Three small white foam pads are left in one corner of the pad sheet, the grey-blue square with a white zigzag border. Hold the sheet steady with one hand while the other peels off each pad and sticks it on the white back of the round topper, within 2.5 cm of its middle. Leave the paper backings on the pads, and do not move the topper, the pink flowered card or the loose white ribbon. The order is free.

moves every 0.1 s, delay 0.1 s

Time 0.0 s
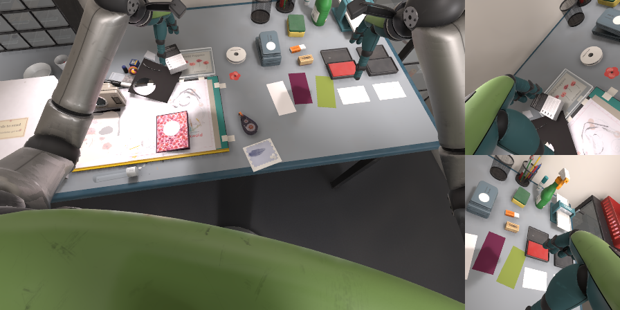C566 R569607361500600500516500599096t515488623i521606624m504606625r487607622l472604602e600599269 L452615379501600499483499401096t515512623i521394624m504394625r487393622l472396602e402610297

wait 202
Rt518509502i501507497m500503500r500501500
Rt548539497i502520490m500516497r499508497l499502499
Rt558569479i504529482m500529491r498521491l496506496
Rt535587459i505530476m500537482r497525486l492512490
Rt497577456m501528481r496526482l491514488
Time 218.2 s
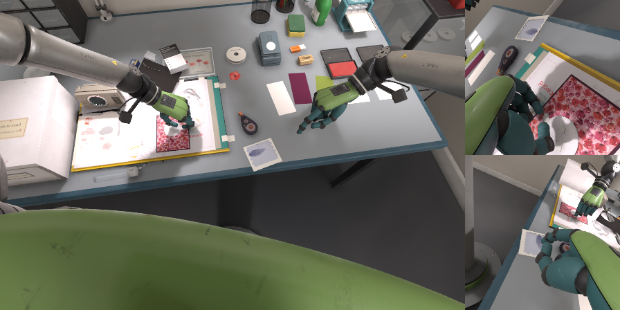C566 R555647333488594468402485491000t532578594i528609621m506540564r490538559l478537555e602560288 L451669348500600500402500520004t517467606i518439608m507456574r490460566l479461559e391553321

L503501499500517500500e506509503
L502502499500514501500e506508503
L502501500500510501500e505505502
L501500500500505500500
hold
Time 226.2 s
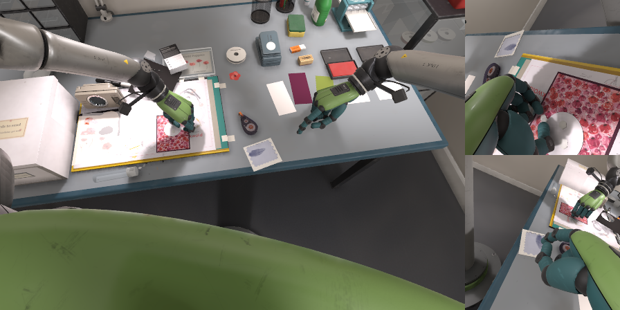C566 R555647333488594468402485491000t532578594i528609621m506540564r490538559l478537555e602561288 L453671347500600500411500545004t517467606i518439608m507456574r490460566l479461559e393560322

hold
hold
hold
hold
hold
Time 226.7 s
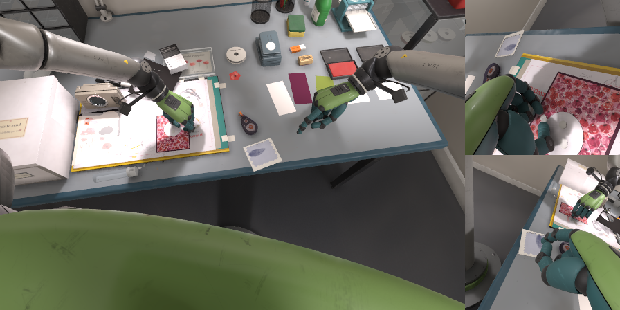C566 R555647333488594468402485491000t532578594i528609621m506540564r490538559l478537555e602560288 L453671347500600500411500545004t517467606i518439608m507456574r490460566l479461559e393560322

hold
hold
hold
hold
hold
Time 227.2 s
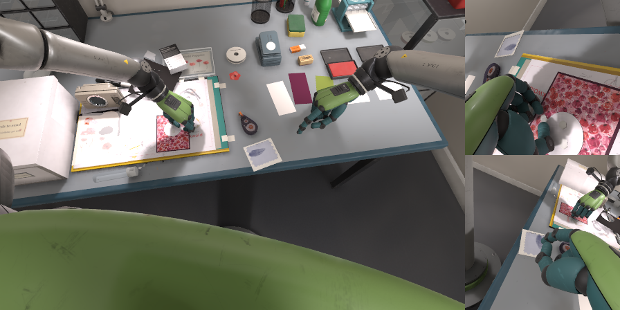C566 R555647333488594468402485491000t532578594i528609621m506540564r490538559l478537555e602560288 L453671347500600500411500545004t517467606i518439608m507456574r490460566l479461559e393560322

hold
hold
hold
hold
hold
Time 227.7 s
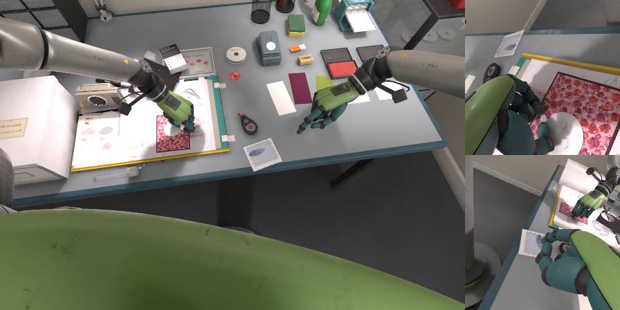C566 R555647333488594468402485491000t532578594i528609621m506540564r490538559l478537555e602560288 L453671347500600500411500545004t517467606i518439608m507456574r490460566l479461559e393560322

hold
hold
hold
hold
hold
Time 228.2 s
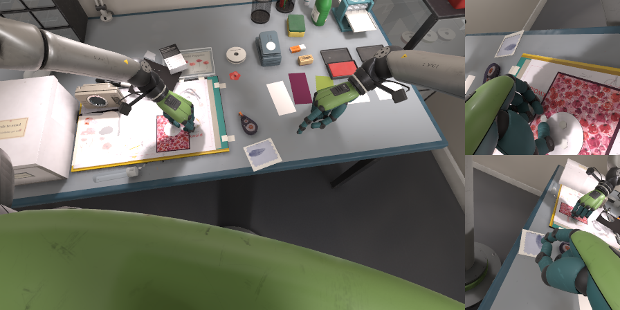C566 R555647333488594468402485491000t532578594i528609621m506540564r490538559l478537555e602560288 L453671347500600500411500545004t517467606i518439608m507456574r490460566l479461559e393560322

hold
hold
hold
hold
hold
